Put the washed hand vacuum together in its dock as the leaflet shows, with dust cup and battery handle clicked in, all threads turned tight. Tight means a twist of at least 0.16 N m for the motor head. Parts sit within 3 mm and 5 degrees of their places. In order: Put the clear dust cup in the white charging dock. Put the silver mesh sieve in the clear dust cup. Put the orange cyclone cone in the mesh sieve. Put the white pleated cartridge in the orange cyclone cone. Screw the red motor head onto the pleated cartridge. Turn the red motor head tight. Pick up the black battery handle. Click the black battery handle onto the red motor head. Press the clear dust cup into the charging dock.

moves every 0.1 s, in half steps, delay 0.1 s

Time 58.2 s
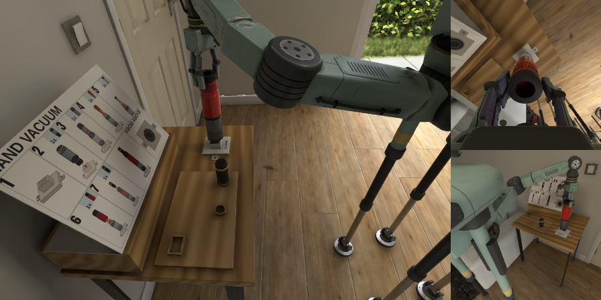C542 R481585424500600500570500572063e524549349

R500498500500494500500
R500500500500472500500
R500500500500444500500
R500500500500418500500
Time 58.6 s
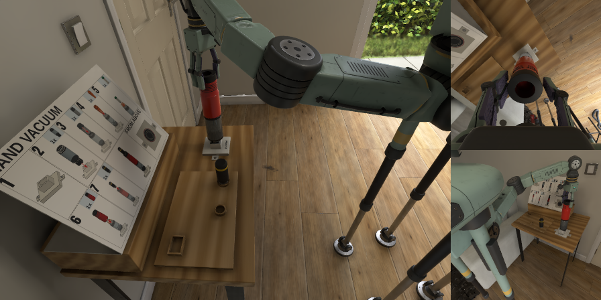C542 R481584424500600500564500577066e524549349

R500498500500398500500
R500500500502390501500
R500500500502390501500
R500500500500392500500e509476500
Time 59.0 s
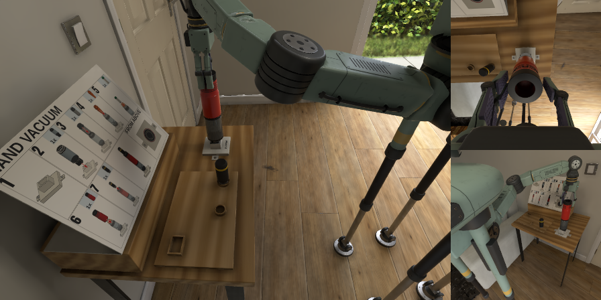C542 R481585424499600501491499600066e525546348

R500500500500392500500
R500500500500390500500
R500500500500390500500
R498500499500388500500
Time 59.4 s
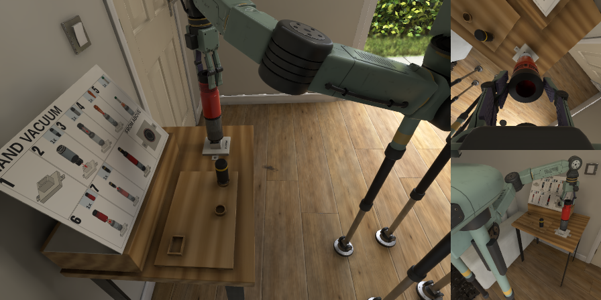C542 R481584424499600500431500572066e526542348

R500498500500388500500
R500500500500390500500
R500500500500392500500
R500500500500404500500
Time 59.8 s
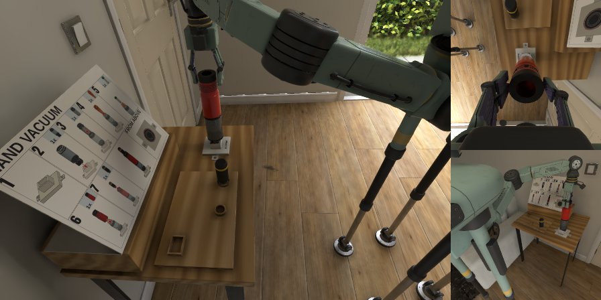C542 R481584424500600499400500502066e528538349

R500500500500424500500e503494499
R500500500500456500500
hold
hold
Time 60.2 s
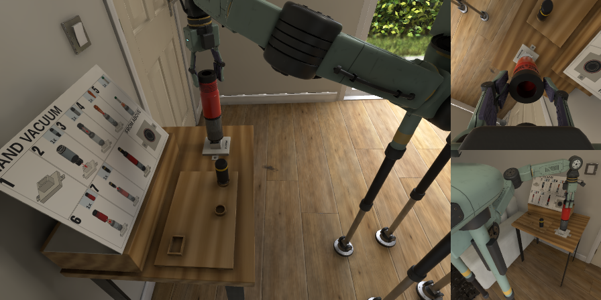C542 R481584424500600499414500450066e528537349

R502500501500502500485
hold
R500500500
hold
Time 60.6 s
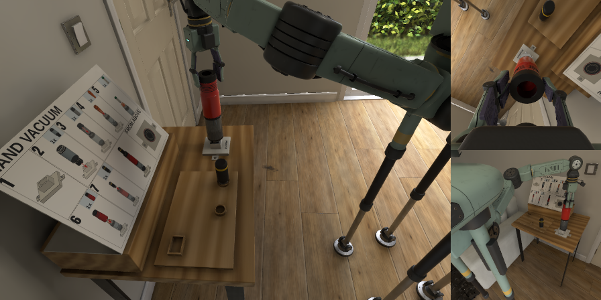C542 R481584424500600499414500449059e528537349

hold
hold
R500500500500504500493
R500500500500526500504
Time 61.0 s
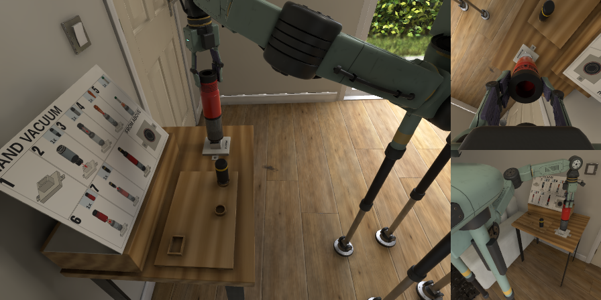C542 R481584424500600499414500449056e528537349

R500500500500552500500
R500500500500578500500
R500500500500592500500
R500500500502602501500
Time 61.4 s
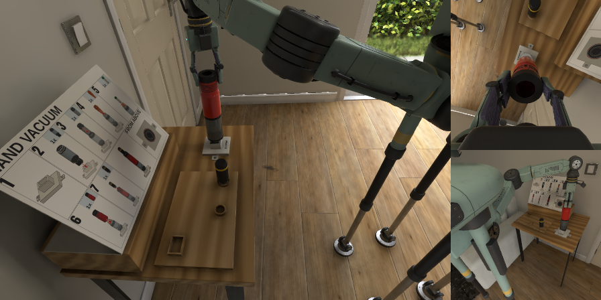C542 R481584424500600499402500479056e528538349

R500500500502604501500
R499500502500604500500
R499500502500602500500
R500500500500604500500
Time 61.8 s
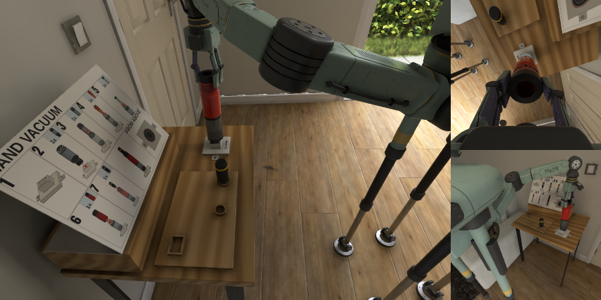C542 R481585424500600499413500550056e526542349

R500500500502604501500
R500500500502604501500
R500500500502602501500
R499500502502602501500
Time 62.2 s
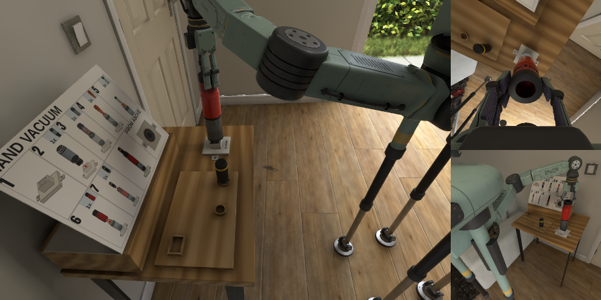C542 R481585424500600500470500595056e525546348

R499500502500602500500
R499500502501604498500
R502500501503600499500
R500500500503574499500
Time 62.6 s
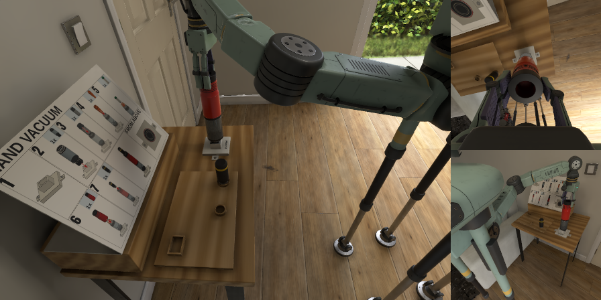C542 R481585424500600500541501591056e524548349

R500500500503548499500
R500500500501524498500
hold
hold
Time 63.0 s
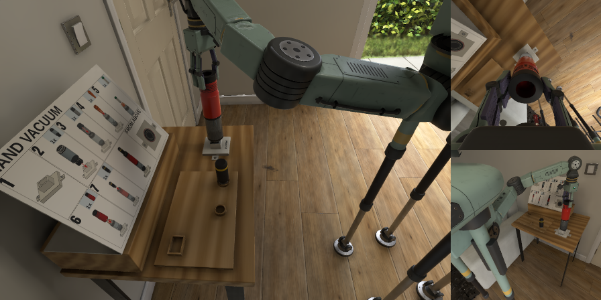C542 R481585424500600500571500571056e524550349

R502500501500506500522
hold
hold
hold
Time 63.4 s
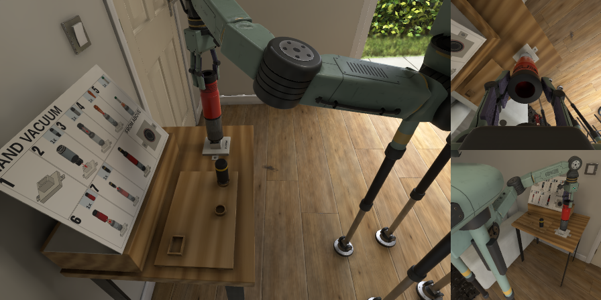C542 R481585424500600500572500570062e524550349

hold
hold
R500498500
R500488500
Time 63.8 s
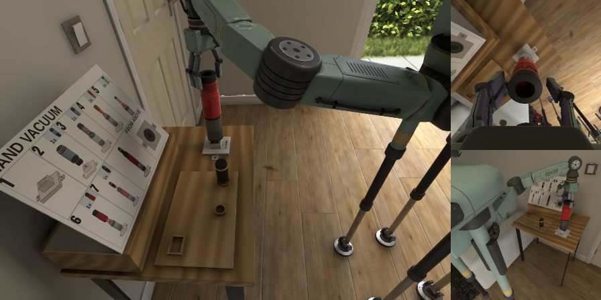C542 R481585424500600500573500569078e524550349

R500474500
R501454498
R501440492500498500480
R504442471500496500500
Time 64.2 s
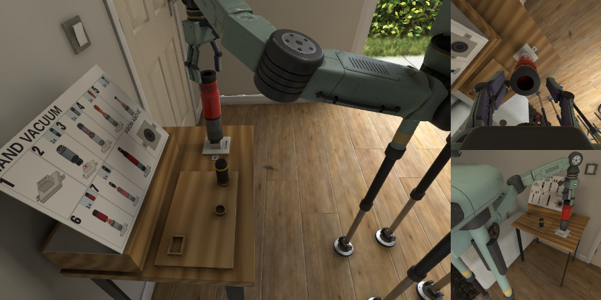C542 R481578424500600500573500569078e524547350

R508454449502492501500
R512484420500486500500
R515512404500480500500
R516538402499476497500
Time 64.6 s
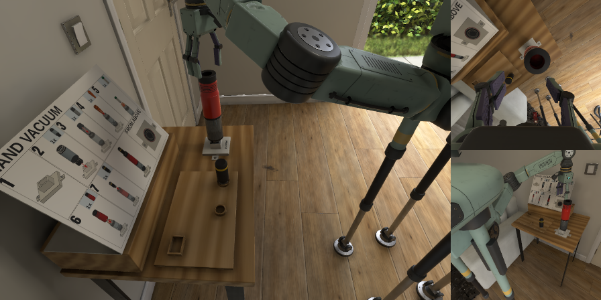C542 R483571412499600501567500574077e527543342

R514554405499474497500e534508404
R512568414501474498500e536512409
R514576421501474498500e535524417
R512588429501474498500
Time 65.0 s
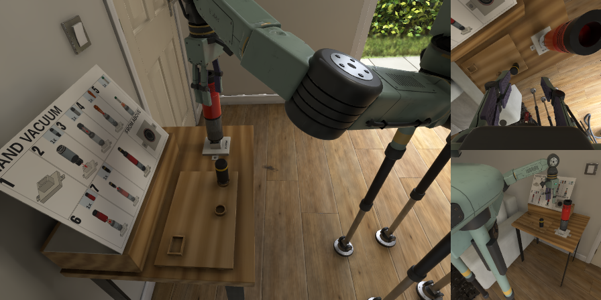C542 R486585391499600501550499586058e535548318

R510596439498474499500
R507600450498476499500
R506602461500478500500
R503598473500482500500
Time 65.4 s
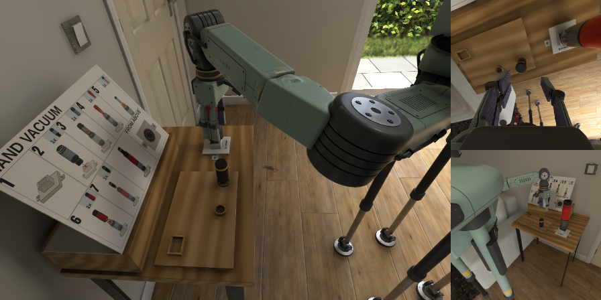C542 R488605380500600501535500594058e540557307

R503586484500488500500
R501562494500494500500
R501540498
R500516500
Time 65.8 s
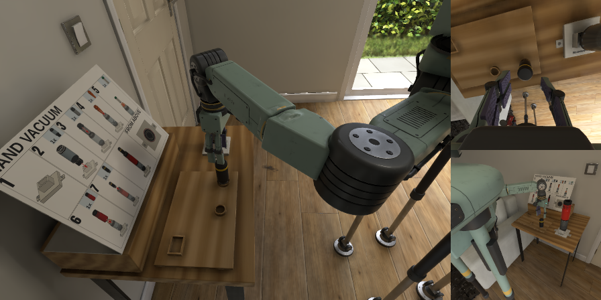C542 R488619378500600501529500596058e540564304

R500506500
hold
hold
R498510499
R498522499498500499500
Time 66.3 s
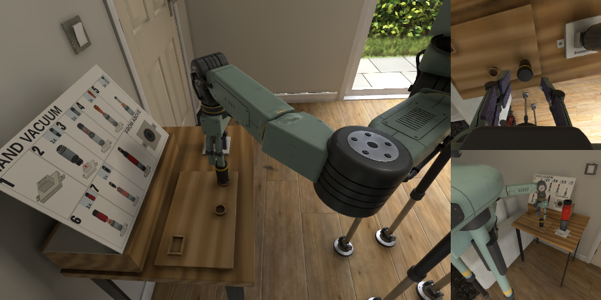C542 R488620378499600501529500596058e540564304

R498542499
R498558499
R499560497
R500552500
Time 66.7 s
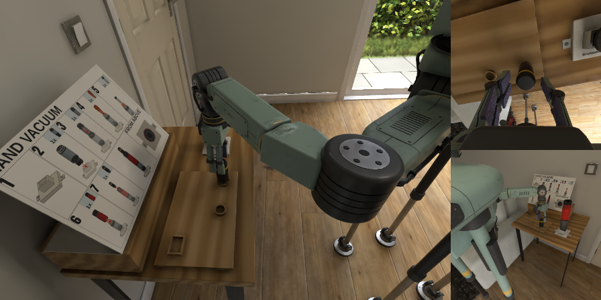C542 R488630378500600500529500596058e540568304

R500538500
R500526500
R500514500
hold
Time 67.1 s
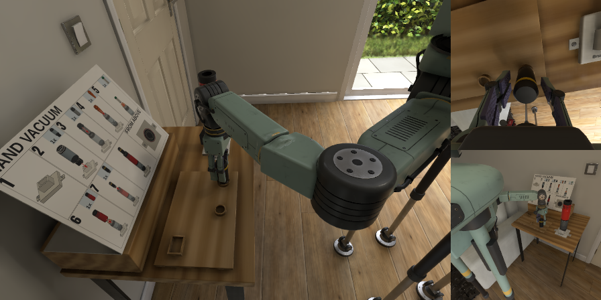C542 R488637378500600500529500596058e540572304

hold
R500498500501500498468
hold
R500500500
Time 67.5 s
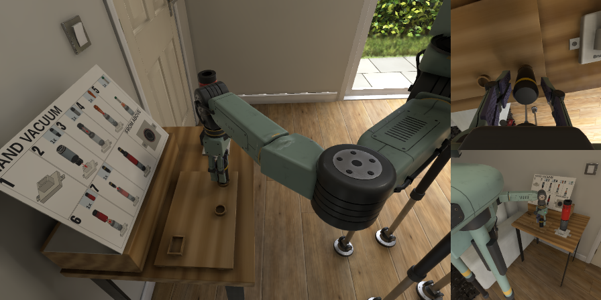C542 R488637378501600500529500596057e540572304

hold
hold
hold
hold
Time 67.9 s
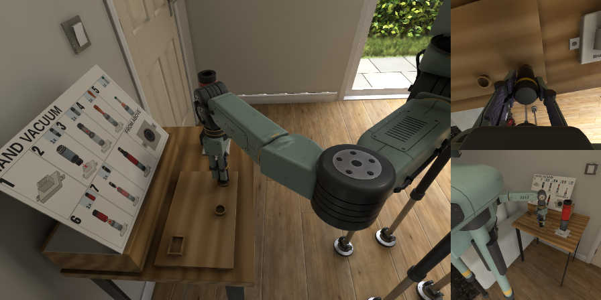C542 R488637378501600500529500596037e540572304

hold
hold
hold
hold
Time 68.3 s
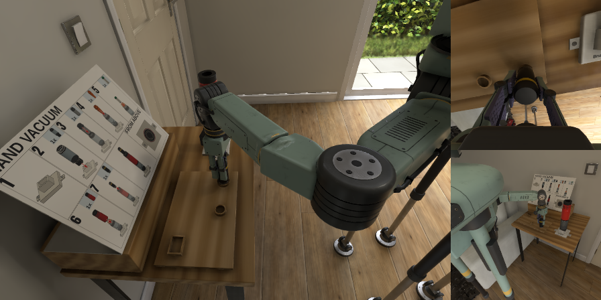C542 R488637378501600500529500596037e540572304

hold
R500490500
R500478500
R500462500
R500448500
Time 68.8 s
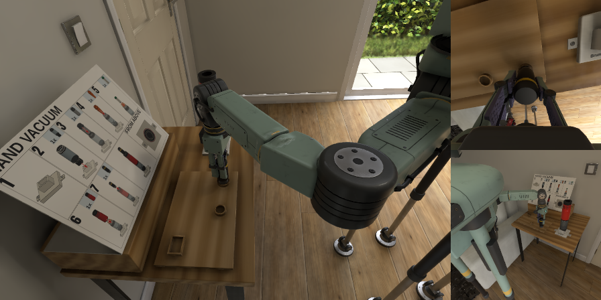C542 R488634378501600500529500596037e540571304

R499426502
R498408504500502500500
R499396506500504500500
R499392508500504500500
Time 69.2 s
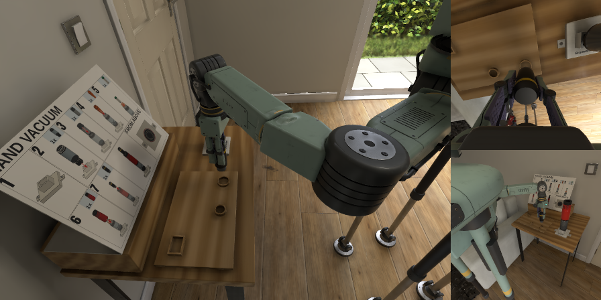C542 R488618378500600500530500595037e540564304

R497390512500506500500
R497388516500506500500
R496390523498506499500
R497392527498506499500
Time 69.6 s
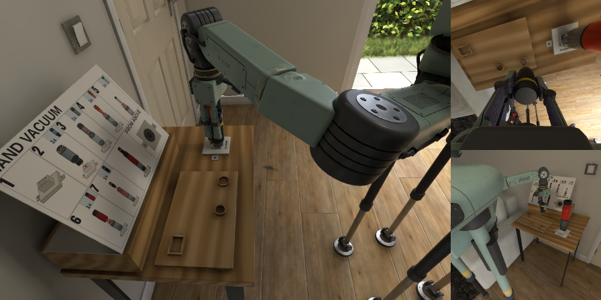C542 R487596381500600500534500594037e540553308

R495396535500506500500
R493400541500506500500
R493406550500506500500
R490408561499506502500
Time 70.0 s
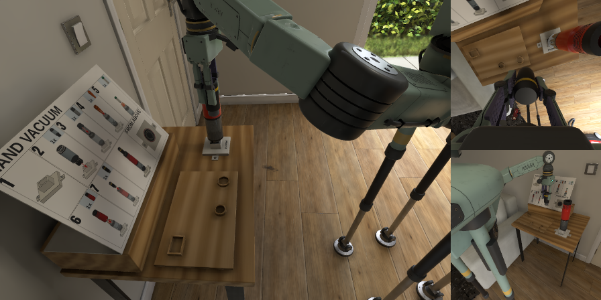C542 R486572390501600500538499592037e536540321

R489424574499506502500
R486438586500506500500
R485462596500506500500
R485480603
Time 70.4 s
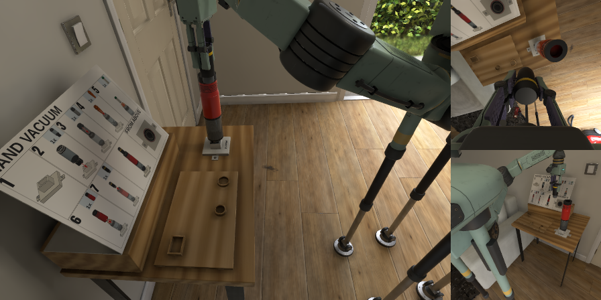C542 R484559404501600500542500591036e533534335

R487502593501504503500
R488514576
R491522549
R494520528
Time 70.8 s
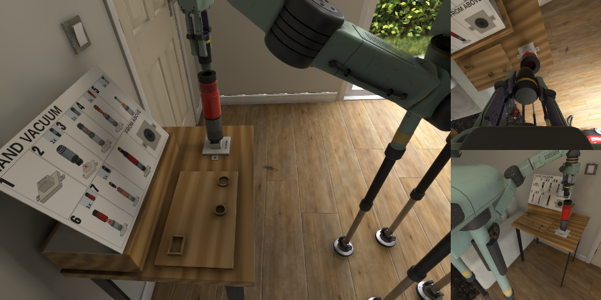C542 R481560422501600500544500590037e530533353

R497512512
hold
hold
hold
R501504498
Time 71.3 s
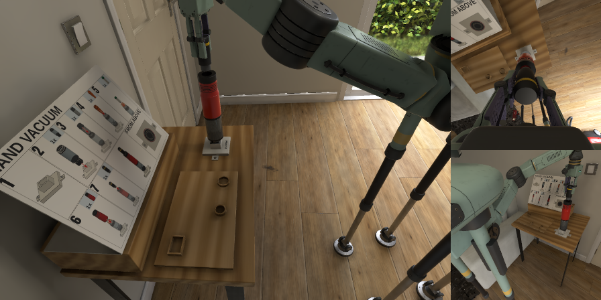C542 R481562424500600500544500590036e529535356

R501506498
R501508498
R500510500
R500514500
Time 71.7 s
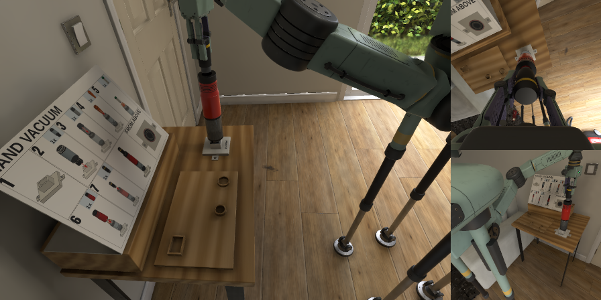C542 R481563424500600500544500590036e529535355

R500518500
R500522500
R500526500
R500522500
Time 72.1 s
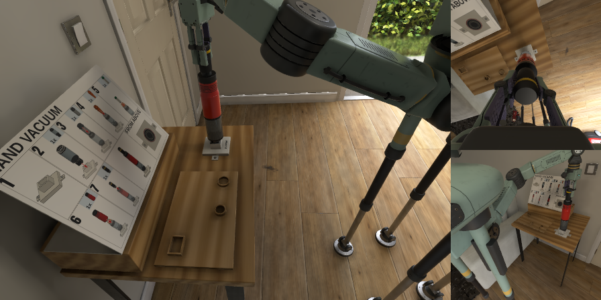C542 R481568424500600500544500590036e528537354

R500516500
hold
hold
R498508499499500497500
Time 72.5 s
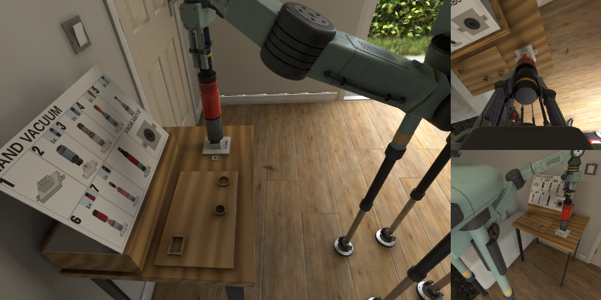C542 R481570424500600500544500590037e527538353

hold
hold
R500516500
R500524500
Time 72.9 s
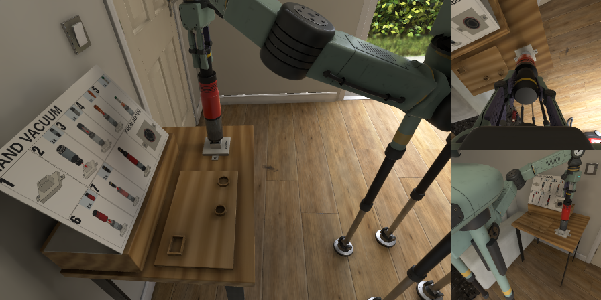C542 R481570424501600500544500590037e527538353

R500530500
R498538499
hold
hold
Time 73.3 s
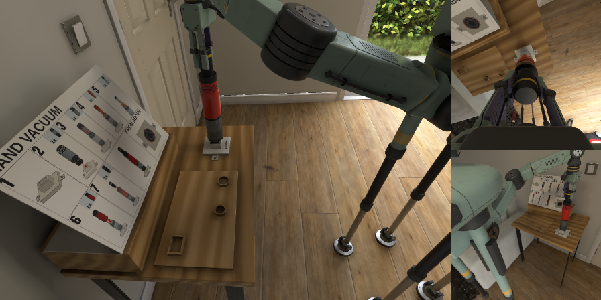C542 R481570424500600500544500590037e527539352

hold
hold
R496528500
R498520499
R496510498
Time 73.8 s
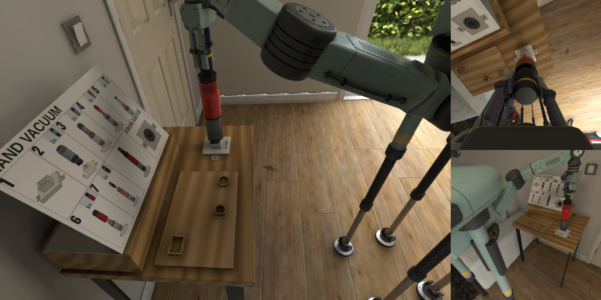C542 R481570424500600500544500590037e527539353

R498502499
R498498499
R500494500
R500492500
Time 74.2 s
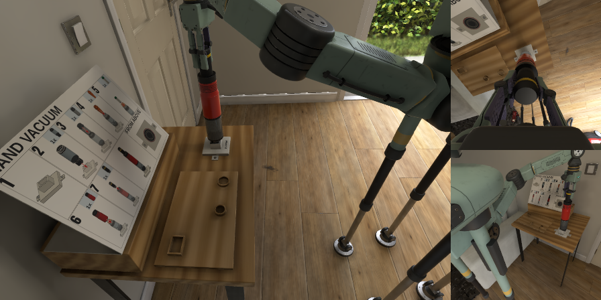C542 R481570424501600500544500590037e527539353

R502490501
R503490499
hold
hold
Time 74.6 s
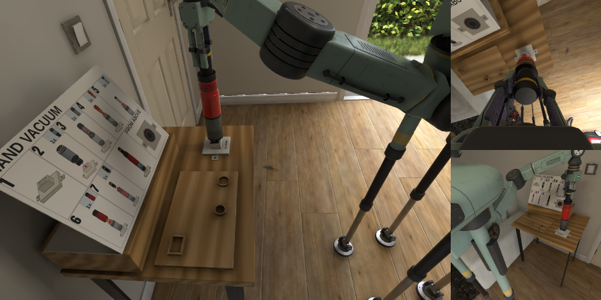C542 R481569424501600500544500590036e528538353

R500500500
R500504500500500500526
hold
hold
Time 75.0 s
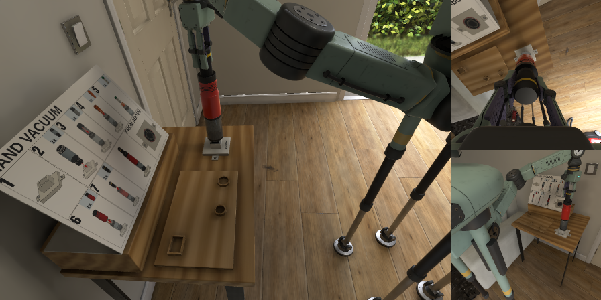C542 R481569424501600500544500590041e527538353

hold
hold
hold
R503502499500500500537
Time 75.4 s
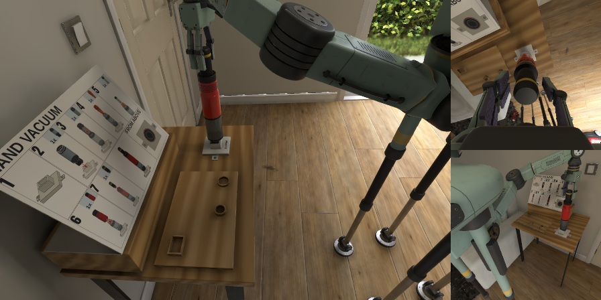C542 R481569424501600500544500590063e527538353

R509506495499500502500
R517512492502500505500
R523522488507500514500
R525530487512500523500
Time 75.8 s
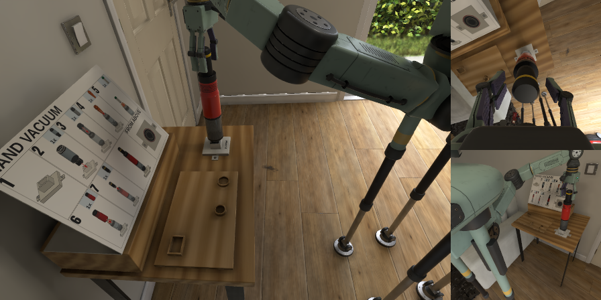C542 R483571423498600501544500590080e528539350

R523536488516500529500
R517534492517500532500
R511536494516500533500
R509538495518500534500
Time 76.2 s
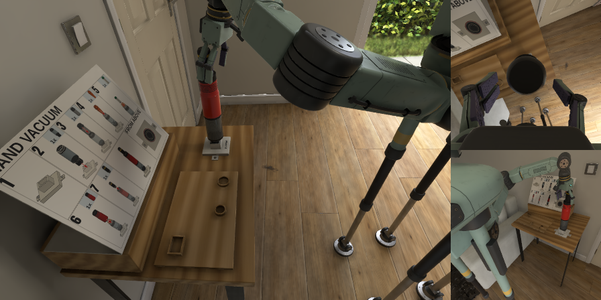C542 R487578421477597511544500590100e531541333

R506540496518500534500
R503540497518500534500
R500540500518502534500
R500542500517502536500
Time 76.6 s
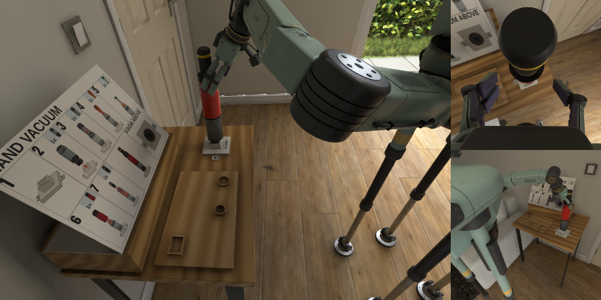C542 R488586420453586522544500590100e535545320

R497540501517500536500
R497540501518500534500
R495542502518500534500
R494550504516500533500
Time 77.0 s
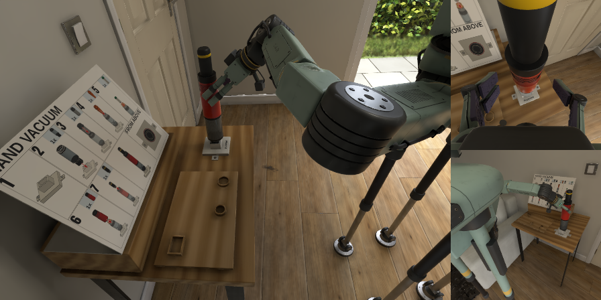C542 R488595421434568532544500590100e537552312

R489572506513500525500
R483590510507500514484
R478594510e484578511
R477586512501500503500e486568511
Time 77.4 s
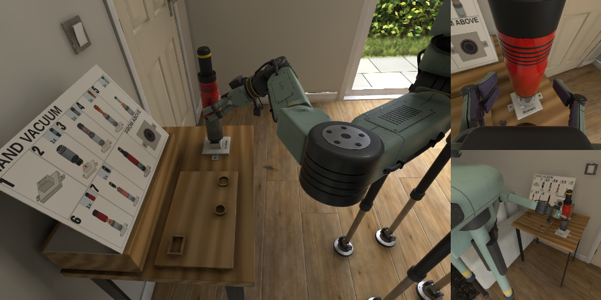C542 R485611422425555537544500590099e536566309

R478572510
R481560509
R484546506
R487532505
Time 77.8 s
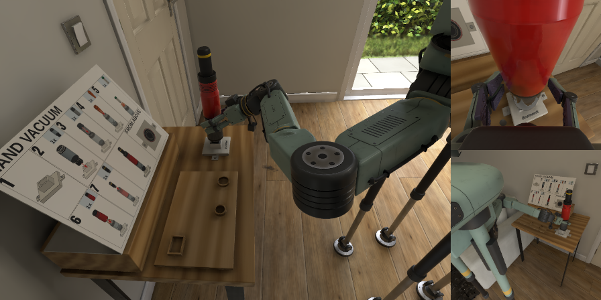C542 R481625424424554537544500590084e534577312

R492514503
R497504501
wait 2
R500500500498500499486
R500500500498500499464
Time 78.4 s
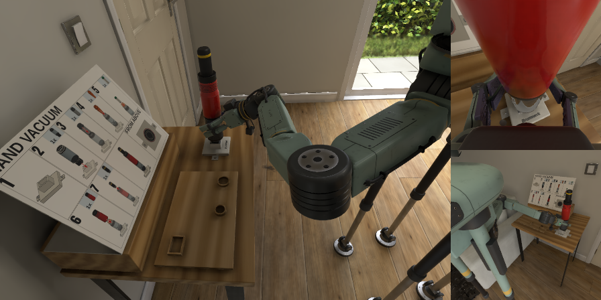C542 R479628425424554537544500590084e533580313

hold
hold
hold
hold
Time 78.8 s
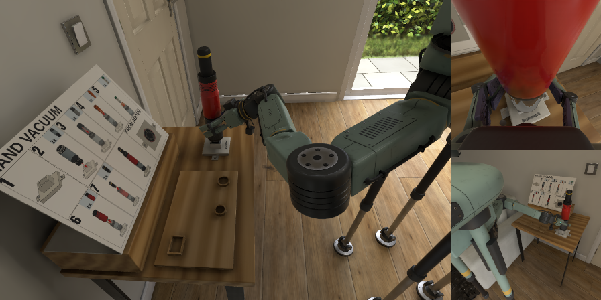C542 R479628425425555537544501590083e533579313

hold
hold
hold
hold
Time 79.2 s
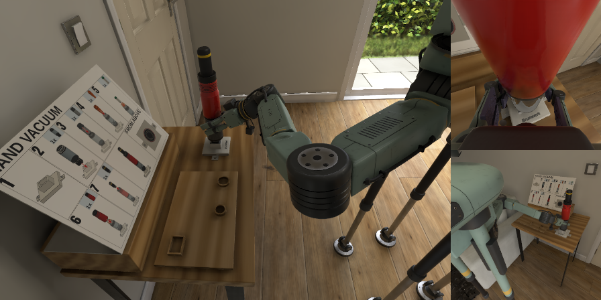C542 R479628425425555537544501590059e533579313

hold
hold
hold
hold
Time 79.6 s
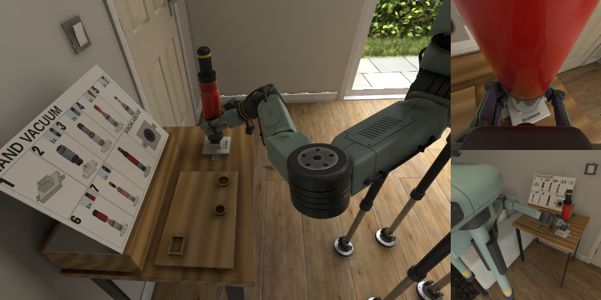C542 R479628425425555537544500590058e533579313

R500506500
R500510500
R500518500
R498524499
